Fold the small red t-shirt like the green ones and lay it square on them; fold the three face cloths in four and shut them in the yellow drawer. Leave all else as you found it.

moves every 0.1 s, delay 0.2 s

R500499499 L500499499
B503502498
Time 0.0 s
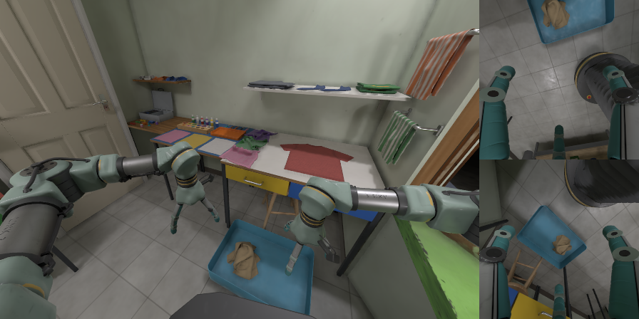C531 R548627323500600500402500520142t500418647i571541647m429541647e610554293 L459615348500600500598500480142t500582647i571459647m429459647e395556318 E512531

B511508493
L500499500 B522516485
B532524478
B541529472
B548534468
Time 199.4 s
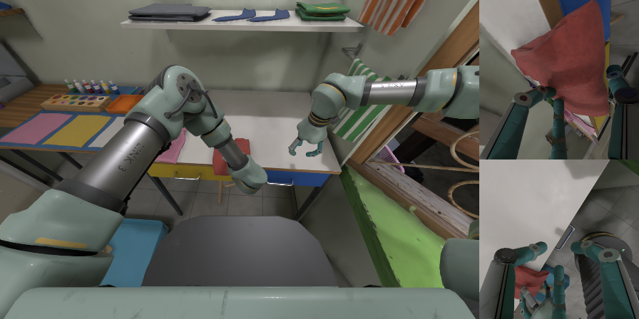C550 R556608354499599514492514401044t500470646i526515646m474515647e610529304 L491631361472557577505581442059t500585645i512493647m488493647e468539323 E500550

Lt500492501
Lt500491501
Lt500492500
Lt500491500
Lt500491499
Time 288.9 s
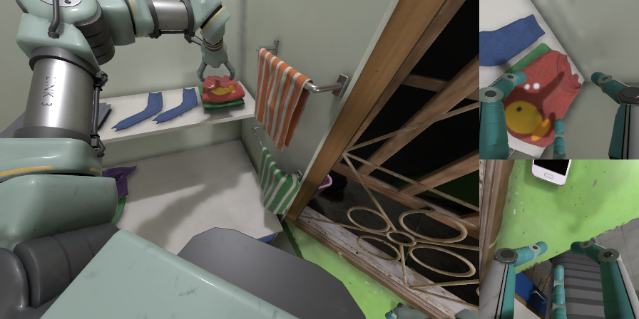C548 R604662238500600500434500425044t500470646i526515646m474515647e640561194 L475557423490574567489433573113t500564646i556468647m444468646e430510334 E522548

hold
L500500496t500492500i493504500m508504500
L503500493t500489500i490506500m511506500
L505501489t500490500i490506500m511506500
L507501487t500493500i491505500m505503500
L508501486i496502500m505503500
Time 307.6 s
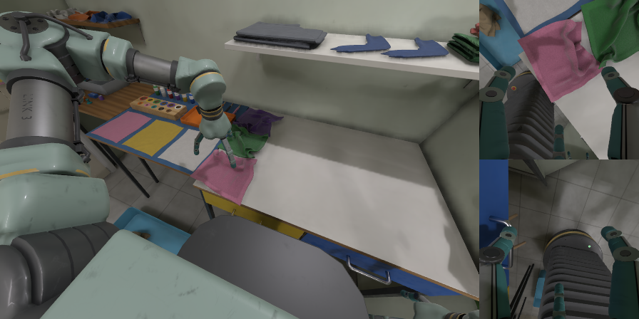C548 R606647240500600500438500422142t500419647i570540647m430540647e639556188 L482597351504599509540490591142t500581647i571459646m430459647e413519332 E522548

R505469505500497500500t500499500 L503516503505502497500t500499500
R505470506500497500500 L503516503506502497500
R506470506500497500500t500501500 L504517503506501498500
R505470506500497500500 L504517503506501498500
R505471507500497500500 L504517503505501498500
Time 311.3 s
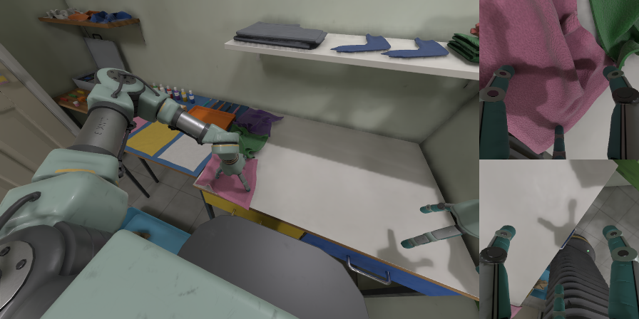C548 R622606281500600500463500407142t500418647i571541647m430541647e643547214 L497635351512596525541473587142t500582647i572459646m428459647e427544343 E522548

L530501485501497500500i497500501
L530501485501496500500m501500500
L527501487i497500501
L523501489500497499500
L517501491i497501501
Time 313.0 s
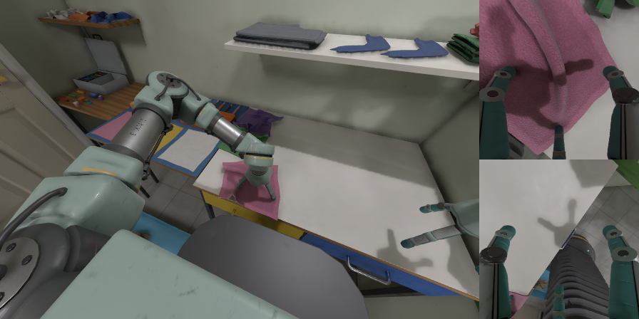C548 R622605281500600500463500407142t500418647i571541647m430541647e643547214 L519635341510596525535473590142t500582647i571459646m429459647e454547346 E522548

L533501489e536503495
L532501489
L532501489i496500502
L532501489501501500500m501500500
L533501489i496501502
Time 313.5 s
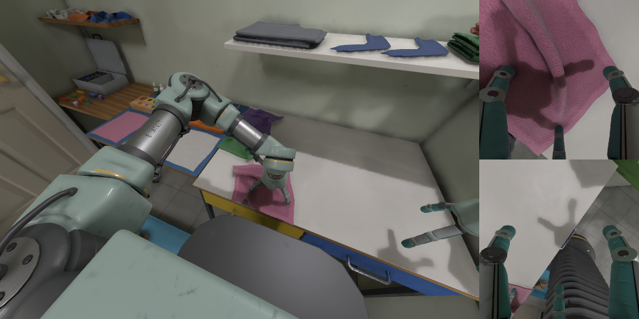C548 R622605281500600500463500407142t500418647i571541647m430541647e643547214 L533635337510596525535473590142t500582647i572459646m429459647e468547345 E522548

L533501489
L533501489
L533501489i496501501m499499499
L533501489
L532501489
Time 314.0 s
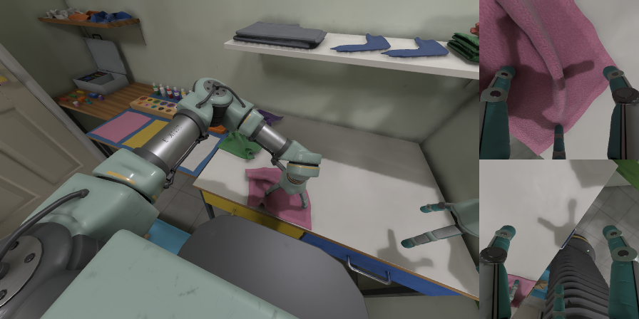C548 R622605281500600500463500407142t500418647i571541647m430541647e643547214 L548634333510596525536473589142t500582646i571459647m430459647e482549341 E522548

L532501489
L532501489
L532501489
L529501489i498501500
L525500491501501499500
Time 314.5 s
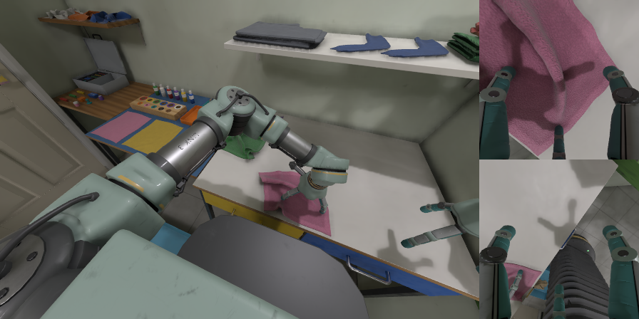C548 R622605281500600500463500407142t500418647i571541647m430541647e643547214 L562635328510596525536473589142t500582646i570459647m429459646e495551335 E522548

L519500493
L513501495i498500501m499500501
L507501497i499500501
hold
Li498500501
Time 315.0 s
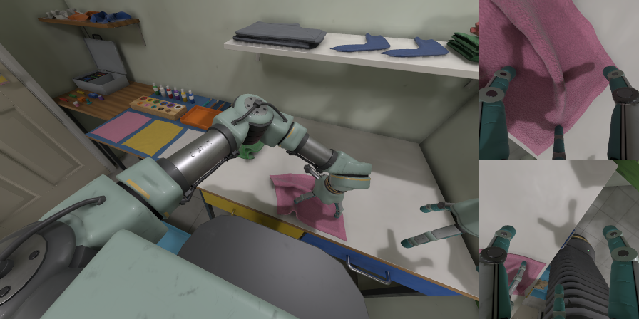C548 R622605281500600500463500407142t500418647i571541647m430541647e642547214 L573635325510596525536473589142t500582646i570460646m429459646e504553329 E522548

Lm501501500
hold
R499499500t500504500i497498500m504498500 L499499499t500495500i495502501m505503500
R498500503t500512500i490494500m510494500 L498493499t500488500i489506500m511506500
R496500506500499500500m510494500 L497485500t500488500m511506500
R494501511t500510499i492495499m509494499 L496480501t500490500i491505500m510506500
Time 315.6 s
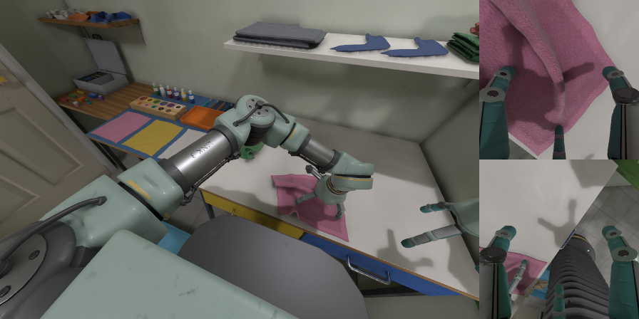C548 R622605281500600500463500407142t500421647i569540647m432540647e642547214 L574634325510596525536473589142t500579647i570460647m430460646e504553329 E522548

R492502514500498500500t500506499i492495499m509494499 L495479502t500494500i491505500m510506500
R491503516500497500500t500506500i491495500m510494500 L493481503t500495500i490506500m511506500
R491503516500497500500t500505500i490495500m511494500 L492484504t500495500i490506500m511506500
R492502516500497500500t500506500i490494500m512494500 L493489503499499500500t500494500i491506500m510506500
R492502516t500507500i490495500m511494500 L495494501t500493500i490506500m510506500
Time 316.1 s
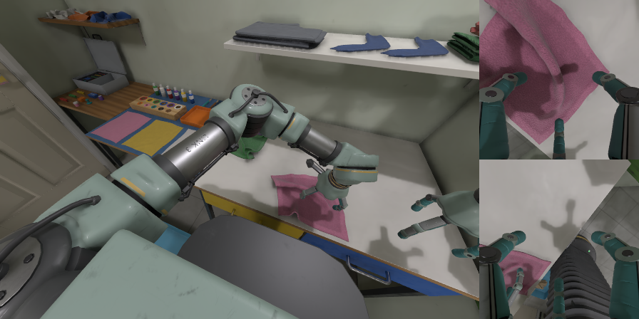C548 R619607287500600500465500406109t500435647i554531647m447530646e642547220 L572627326511596526536472589109t500565647i553469647m447470647e503547330 E522548

R492503517500498500500t500508500i490494500m511494500 L495495502498498500500t500492500i490506500m510506500
R491503517501498500500t500509500i490494500m511494500 L494494503498498501500t500492500i490506500m510506500
R491503517501498500500t500509500i490494500m510494500 L491493505498497501500t500491500i490506500m511506500
R491502517500498499500t500509500i490494500m510494500 L490494505498497501500t500491500i489506500m511506500
R491502517500498499500t500509500i489494500m510494500 L489496505498497500500t500492500i489506500m511506500
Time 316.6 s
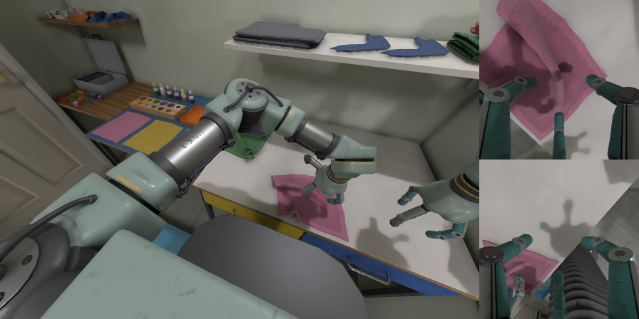C548 R616609295500600500469500405079t500446647i540523647m463521646e641547229 L570624327509597524534475590080t500554647i540477647m461478647e500545331 E522548

R491502517500498500500t500512500i489494500m510494500 L489497506498498500500t500489500i489506500m511506500
R492502517500498500500t500512500i489494500m509495500 L489497506498498500500t500488500i489506500m510506500
R492503517500498500500t500512500i495497500m504498500 L490497506498497501500t500488500i495503500m505503500
R491503517500498500500t500512500i495497500m503498500 L490497506498497501500t500487500i495503500m504502500
R491503517501498500500t500512500 L490497506498497501500t500487500
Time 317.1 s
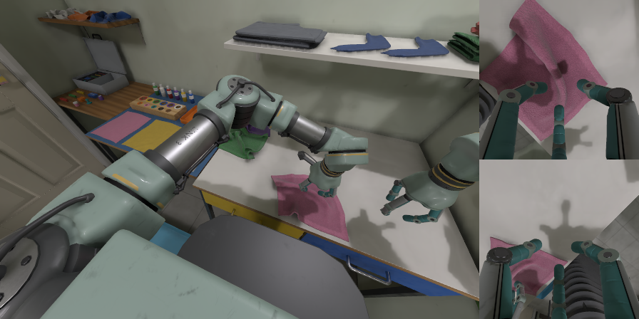C548 R612610303500600500472500404046t500462647i525515647m477513647e640548237 L565623330508597521531478593046t500538647i524486647m477487647e496544334 E522548

R491502517501498500500t500504498i491495497m508495497 L489497506498497500500t500495498i491505497m508505497
R491502517501498500500t500503500i498499500m501499500 L489497506498497500500t500497500i499501500m501500500
R491502517500498500500t500504499i494496498m505497499 L489497506498498500500t500498500
R491502517500498500500t500512496i489493494m511494495 L489497506498498501500i503498501m497498501
R492503517500498499500t500501500i501500500m499501500 L489497506498497501500
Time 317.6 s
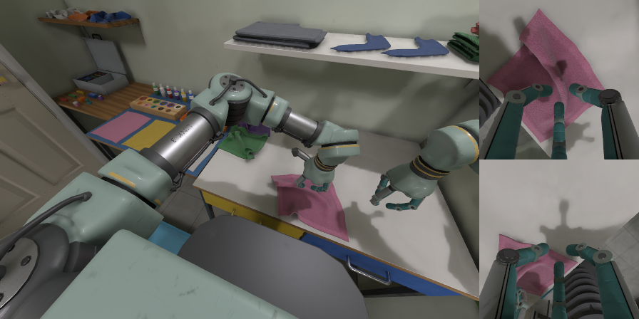C548 R609612310500600500475500403030t500473646i518511646m482510645e637549246 L562622332506598518527481594029t500527646i518490646m482490645e492544336 E522548

R492503517500498499500i505503502m495503502 L489497506497497501500
R491503517500497500500t500495503 L489497506497497500500
R491502517 L489497506498497500500
R491502517501498500500 L489497505498497501500
R491502517501498500500 L489497506498497501500
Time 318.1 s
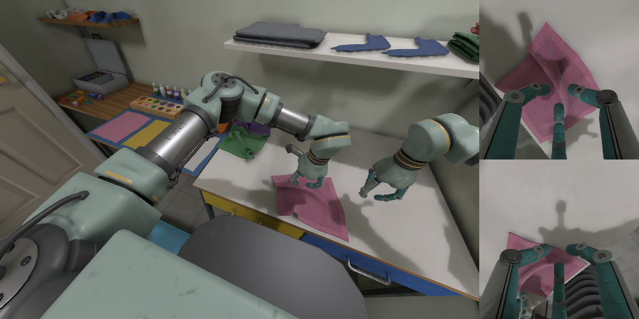C548 R605614319500600500479500402030t500476646i519511646m480511646e634550254 L557621335504599514522485596032t500524647i521488647m479488646e487544338 E522548

R492503516500498500500 L489498507498498501500
R491503516500498500500 L489499507498498500500
R491504516500498499500 L488500507498497500500
R490504516500497499500 L488500507497497500500
R490505516500497500500 L488500507497497501500
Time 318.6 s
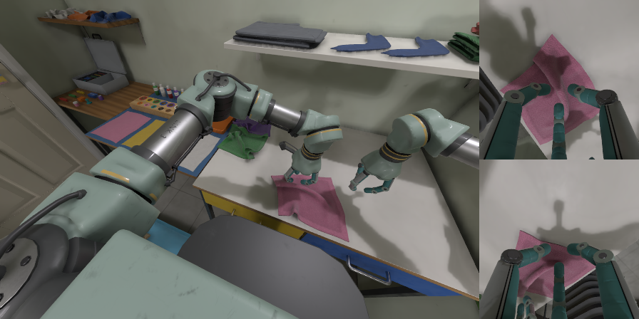C548 R602616327500600500481500402031t500476647i520512647m480512647e630551262 L552621338503599511519488598032t500524647i521488647m479488646e483543340 E522548

R490506515500497500500 L487501507497497501500
R490506515501497500500 L487502508498496501500
R490506515501497500500 L487503508497496500500
R490506514501496500500 L486503508497497500500
R489507514500496500500 L486503508497497500500
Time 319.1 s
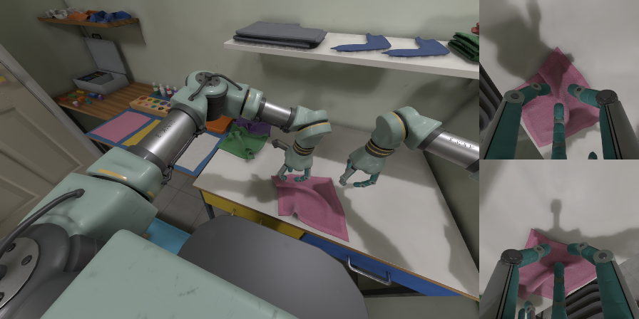C548 R598619334500600500486500401031t500476647i520512647m480512647e625552269 L547622342501600507514493599032t500524647i521488647m479488646e479544341 E522548

R490508514500497500500 L486504508497497500500
R490507514500497500500 L487504508497497501500
R491506512500497499500 L488503507498497501500
R492505511 L490502506498497500500
R494504508501498500500 L492502504
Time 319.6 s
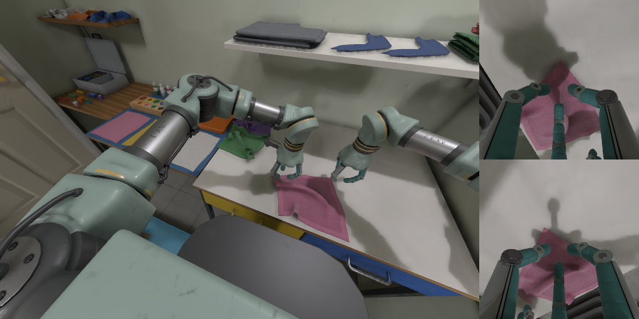C548 R594623341500600500492500400031t500476647i520512647m480512647e620555275 L541624346500600502509498600032t500524647i521488647m479488646e473547343 E522548

R495502505 L494501503499499500500
R497500502
hold
hold
hold
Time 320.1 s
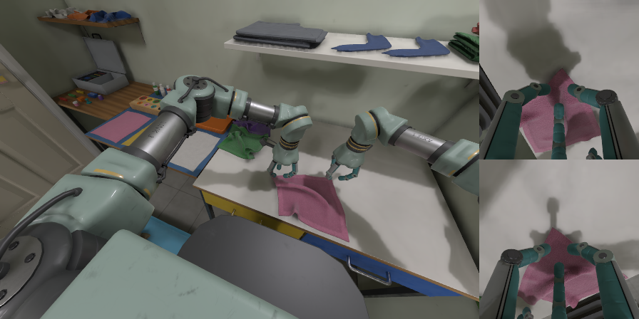C548 R592625344500600500494500400031t500476647i520512647m480512647e617556278 L539625347500600500506500600032t500524647i521488647m479488646e470548344 E522548

R499501499 L499501501501499500500
R499505500 L500505502503499500500
R499509500500499499500 L500509504505499500500
R499511500 L501511506507500499500
R500512500 L501512507508500499500
R500513501 L502513507508500499500
R500513501500499500500 L501513506508499500500
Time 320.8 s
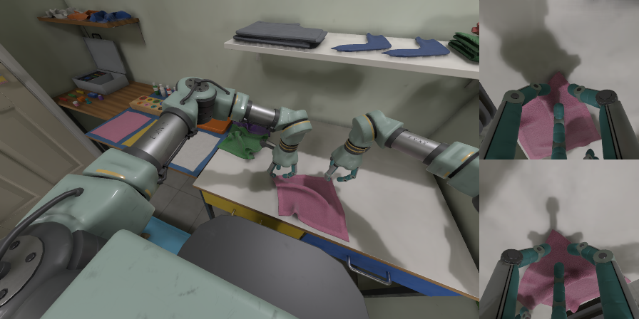C548 R592628345500600500495500400031t500476647i520512647m480512647e616558279 L539628349500600505505495600032t500524647i521488647m479488646e471549344 E522548

R500513500 L501513506507499500500
R500512500 L501511504505500499500
R499511499500500500500 L500510502
R498508499 L499507500
R498505499 L498505499
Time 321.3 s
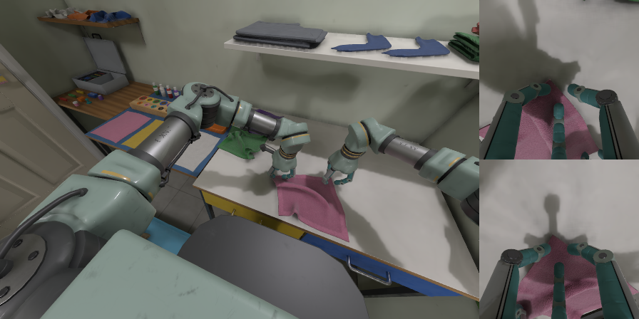C548 R592635345500600500496500400031t500476647i520512647m480512647e615562279 L540634353501599517504483599032t500524647i521488647m479488646e473552343 E522548

L499503499
hold
hold
hold
Rt500505500i496498500m504498500
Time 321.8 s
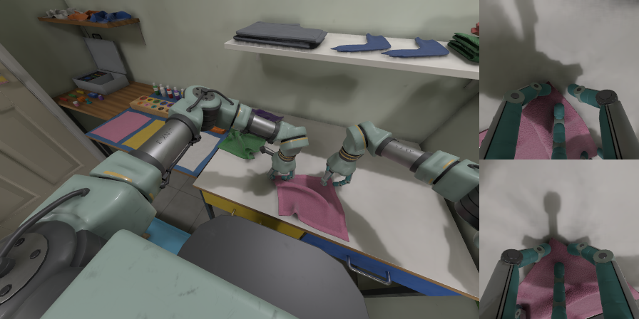C548 R592637346500600500496500400031t500476647i520512647m480512646e614563280 L540637353501598517505483598031t500524647i520489646m479488646e473554343 E522548

Lm499499501
Rt500505500i496497500
R500501499t500505500i495497500m503497500
Rt500505500m503498500
Rt500505500i495497500m503498501 Li501498501
Rt500505500i495497500m503498501
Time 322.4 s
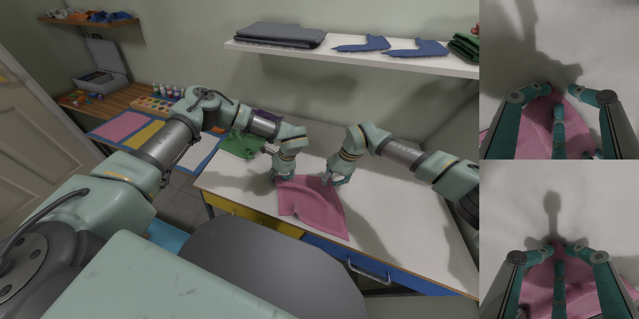C548 R592637346500600500496500400020t500483647i515509647m484509646e614563280 L540637353501598517505483598031t500524647i521489646m479488646e474554343 E522548

Rt500505500i495497500m504498501
Rt500506500i495497500m504497500 Lm499499501
Rt500506500i494497500m505497500
Rt500507499i494496499m505496499 Lm499499502
Rt500502499i493495499m505496500
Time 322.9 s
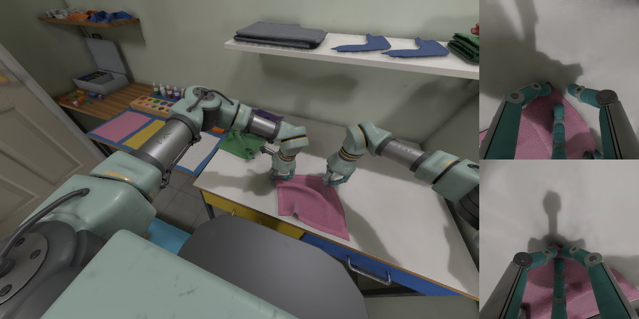C548 R592637346500600500496500400009t500489648i510506648m488507647e614563280 L540637353501598517505483598032t500524647i521488646m479488646e474554344 E522548

Ri493495498m506496499 Li501498502
Rt500508497i491494495m507495496
Rt500517492i482488487m517490489 Lm498498501
Rt500524486i473484478m526486480
Rt500525485i473483477m528484478
Rt500524485
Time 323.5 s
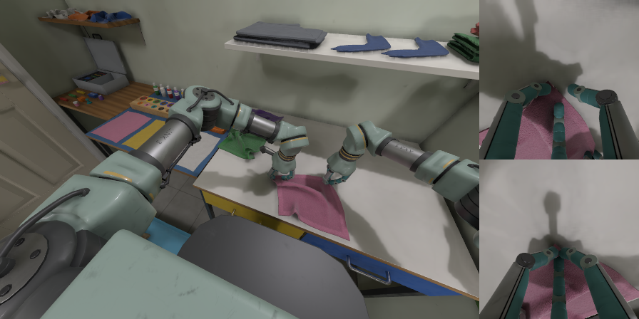C548 R592637346500600500496500400004t500490648i506505648m490505648e614563280 L540636354502598517505483598031t500524647i521488647m480488647e474554344 E522548

Ri476485479 Li501498500
Lm498498500
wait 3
R502502499500502500500 L501502503500501501500
R503501500500503500500 L503501507500503500500i502498501m498499501
R505501501500505500500 L507501512500505500500
R507500502500506500500 L509502516500506500500
R507499502500508500500 L511502518500507500500
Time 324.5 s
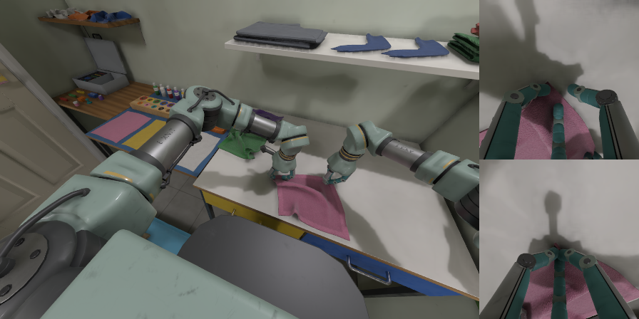C548 R592637346500600500495500400000t500492647i503503646m491506648e615563280 L541636354501599517505483598032t500524647i521487646m480487646e474554343 E522548

R508499502500508500500 L511502518501507500500i501500501
R508498503500508499500 L511502518501508500500
R508498503500508499500 L511502517501508500500m497501501
R507498504500507500500 L512502517500508500500i501501501
R508498504500507500500 L513502516500507500500
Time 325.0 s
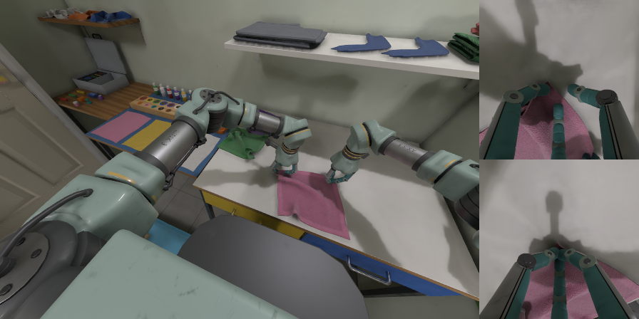C548 R596637347500600500483500401000t500492647i503503646m491507648e614564280 L546636362503599517516483597033t500524647i521487647m479487646e478555342 E522548

R508498504500507500500 L514502515500507499500
R509498504500507500500m527483478 L514502515501507499500
R509497505500507500500 L515502515501507499500
R508498505500507500500 L515502514501507500500m498500502
R507498504500506499500 L513502513500506500500i501500501
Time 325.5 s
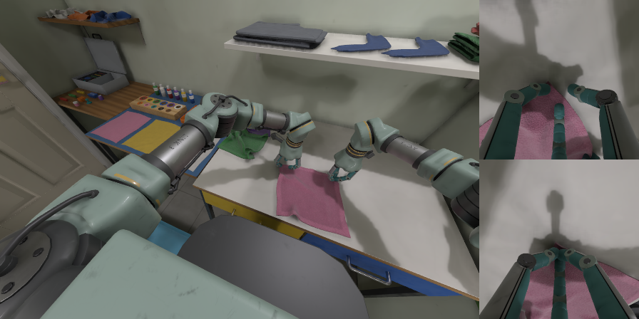C548 R600636349500600500472500404000t500492647i503503646m491507647e613564281 L552636370505599516527483595033t500524647i521488647m479488646e485557340 E522548

R506498503500505499500 L511502510500505500500
R505498502 L508502508500504499500m498500501
R503498502500503500500 L506502505501503499500
hold
Lm497499501
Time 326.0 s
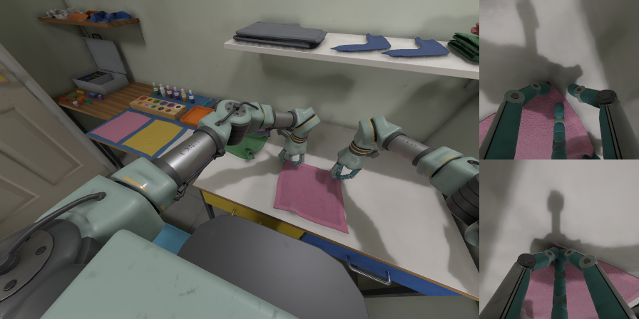C548 R603636351500600500464500407000t500492647i503502646m491507647e612563282 L557636375506599516535483592032t500524647i521488647m480489647e493559335 E522548

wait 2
L499500499i500501500
L498497499500500500500
L497495498498500501500
L496493496496500502500
L494494493493500503500i500499500m498499500
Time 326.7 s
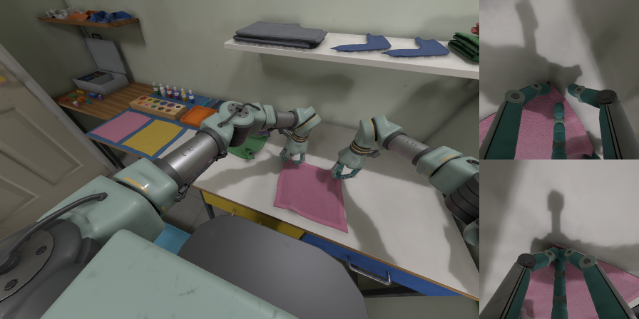C548 R604636352500600500462500407000t500492647i503502646m491507647e611563282 L559636376506598516537483591032t500524647i521489647m479488647e494559335 E522548

L492496491490500503500m501499499
L492499491490500504500m502500499
L493501492491500503500
L495503494
L496505496497500501500
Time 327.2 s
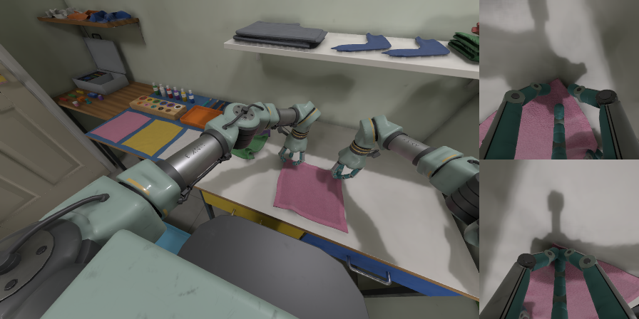C548 R604636351500600500462500407000t500492647i503502646m491507647e612563282 L556635373501600504537496593033t500524647i521488647m478487647e497560332 E522548

L497505497
L497504497
hold
R499499499
hold
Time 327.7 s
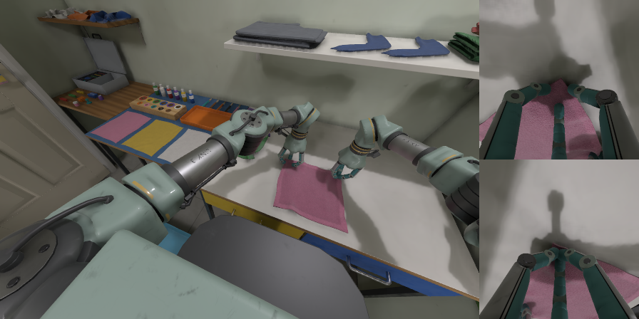C548 R604636351500600500462500407000t500492647i503502646m491507647e611563282 L556637373500600499537501593032t500524647i521489646m479488646e502562330 E522548

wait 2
Lt500495500i496501500m504502500
hold
Lt500495500i496502500
Lt500495500i496502500m504502500
Lt500495500
Lt500495500i497502501m504502501
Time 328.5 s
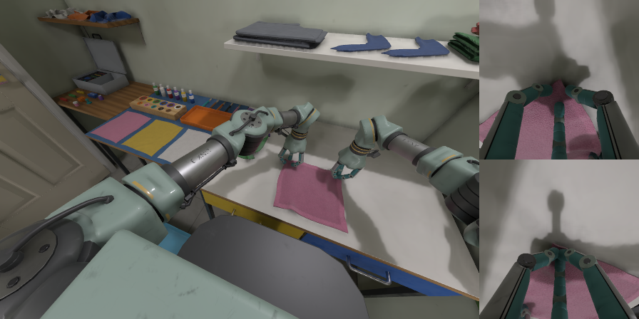C548 R604636351500600500462500407000t500492647i503502646m491507647e611563282 L556637373500600499537501593024t500520647i518490646m482490646e502562330 E522548

Lt500495500i497502501
Lt500495500i497502501m504502501
Lt500495500i496502500m505503500
Lt500494500i495502500m505503500
Lt500494500i495502500m506503500
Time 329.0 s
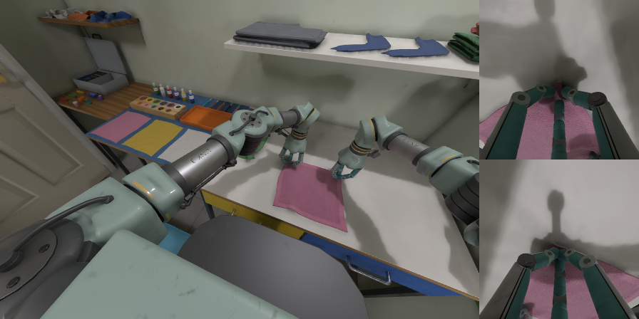C548 R604636352500600500462500407000t500492647i503502646m491507647e611563282 L556637372500600499537501593014t500513647i514493647m486492647e502562330 E522548

L497502499501500500500t500494499i495502500m501501499
Lt500494497i494503497m507504496
Lt500485492i483510490m518511489
Lt500478487i475515482m527516482
Lt500476485i472517479m529518479
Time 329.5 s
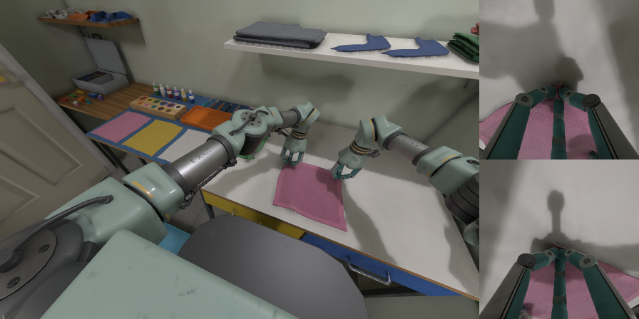C548 R604636352500600500462500407000t500492647i503502646m491507647e611563283 L556637373500600500537500593008t500508648i511493648m488492647e502562330 E522548

hold
hold
Lm527517479
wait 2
R499494498 L496497497
R499490496 L495491496
R499484493 L494483493
R498480490501500500500 L493476490501500499500
R497477486502500499500 L491473487502500499500
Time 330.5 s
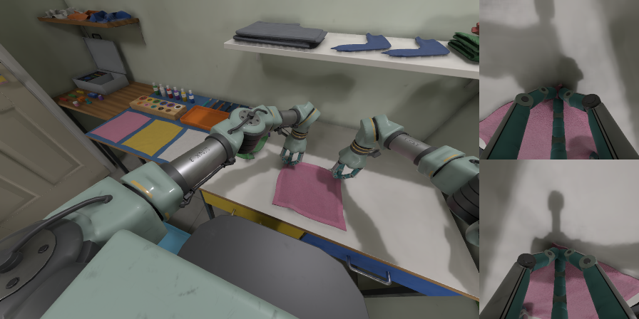C548 R604635351500600500462500407000t500492647i503502646m491507647e612563282 L556636372500600500537500593005t500508647i510493647m491493647e500561331 E522548

R495477484504500498500 L490474484504500498500
R494478482505500498500 L490477482505500498500
R494479482505500498500 L490478481505500498500
R493480481505500498500i478486480m524484480 L490480479505500498500
R492482479505500498500 L490482477505500497500
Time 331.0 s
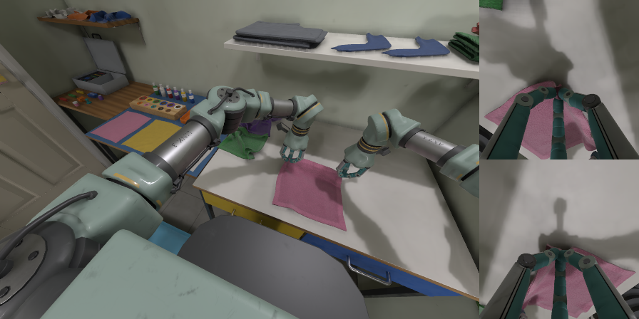C548 R603627346501600503462504407000t500493647i501502645m494506646e619557275 L553627367501600503537496593005t500508647i510493647m491493647e488550338 E522548

R491486477506500498500 L489486476506500497500
R490488476506500497500 L489488475506500497500
R490491477506500497500 L489491476506500498500
R491493479505500498500 L490493479505500498500
R493495484504500499500t500520487i480488483m521486483 L492496484
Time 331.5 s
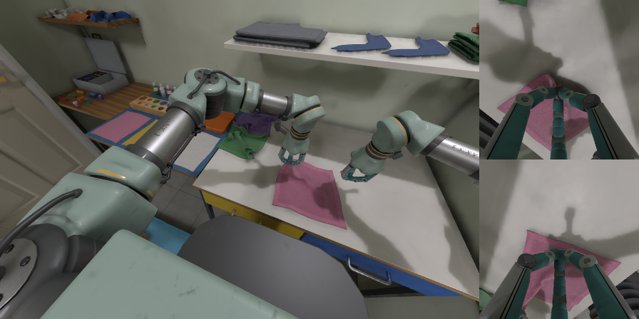C548 R600619337505599512462513408000t500493647i502502645m493505646e627554265 L549619358505599513537486592005t500508647i510493647m491493647e477543342 E522548

R495497488t500513492i487493491m513491490 L494497489502500499500
R497498494501500499500t500506496i495498497m505495496
Rt500503498i499501499m501497498
Rt500503498m501497498
Rt500503498i499500499
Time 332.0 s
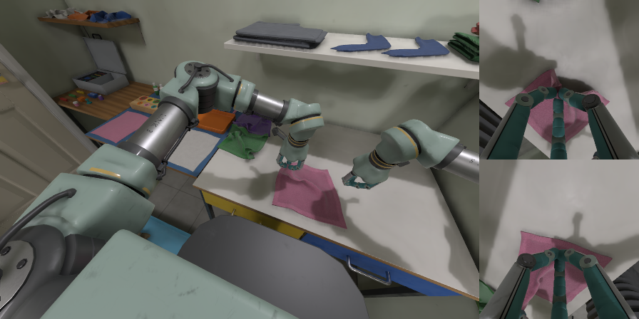C548 R597617330508598519463521409000t500492647i503502645m492506646e631554260 L546617351508598519537479591005t500508647i510493647m491493647e474540343 E522548

hold
Rt500502498
R498500503499498500500t500496499i504502500m498502499
R497502507498497501500t500485501i514508502m489507501
R495504512497496501500t500483500i521512502m483510501 L499499499
R494506515496495501500t500482500
R494507517495494501500t500490500i511506500m491505500
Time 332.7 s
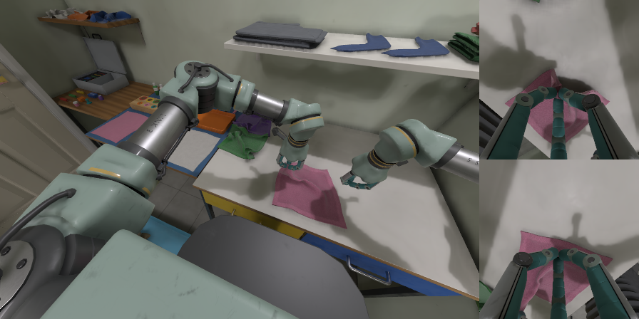C548 R597617331507598518465520409007t500488646i507506645m488505645e630554261 L546617351508598519537479591005t500508647i510493647m491493647e474540343 E522548

R493507518495494501500i505502500
R493506518495494501500t500499500m500501500
R493506517495495501500i501499500
R494507517495495502500t500501500
R494507517495494502500i500499500
